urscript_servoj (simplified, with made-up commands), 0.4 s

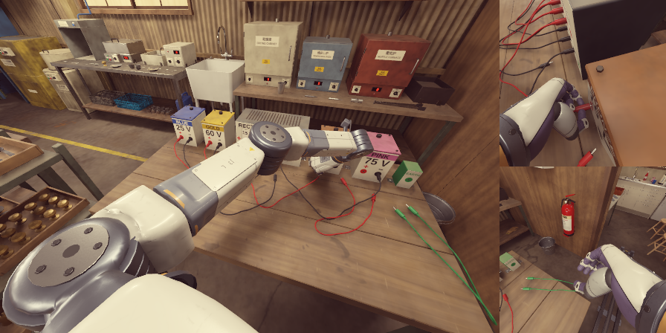R joints 113 66 -88 126 -115 95 -58, 523 -289 303, 42 28 -86, 55 -84 0, 22, tips 15 29 124, 21 65 126, 4 65 125, -12 66 122, -28 68 109. L joints 86 6 -106 39 -110 86 -16, 749 176 37, 51 -5 -86, 40 -87 29, 0, tips 15 -36 105, 18 -57 109, 6 -45 63, -10 -43 56, -22 -42 51. Torso joints 665. Base. Head 39 41. Camera 113 52 544, 59 47 -66, 62 -78 0
right: servoj([1.9668, 1.1578, -1.5372, 2.1950, -2.0117, 1.6581, -1.0205])
right: rq_move(198)
right: set_thumb([0.015, 0.029, 0.124])
right: set_index([0.021, 0.065, 0.126])
right: set_middle([0.004, 0.065, 0.125])
right: set_ring([-0.012, 0.066, 0.122])
right: set_little([-0.028, 0.068, 0.109])
left: servoj([1.5027, 0.0986, -1.8484, 0.6801, -1.9130, 1.4952, -0.2713])
left: rq_move(255)
left: set_thumb([0.015, -0.036, 0.105])
left: set_index([0.018, -0.057, 0.109])
left: set_middle([0.006, -0.045, 0.063])
left: set_ring([-0.010, -0.043, 0.056])
left: set_little([-0.022, -0.042, 0.051])
set_torso([0.665])
set_base([0.000, 0.000, 0.0000])
set_head([0.6743, 0.7195])

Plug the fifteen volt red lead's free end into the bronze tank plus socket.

right: servoj([1.9618, 1.1494, -1.5412, 2.1837, -2.0159, 1.6535, -1.0220])
right: set_thumb([0.015, 0.028, 0.124])
right: set_little([-0.027, 0.068, 0.109])
left: servoj([1.4823, 0.0334, -1.8435, 0.5103, -1.9103, 1.4580, -0.3671])
left: set_thumb([0.021, -0.060, 0.089])
left: set_index([0.024, -0.032, 0.089])
left: set_middle([0.006, -0.045, 0.062])
left: set_ring([-0.011, -0.042, 0.056])
set_base([0.000, 0.000, -0.0004])
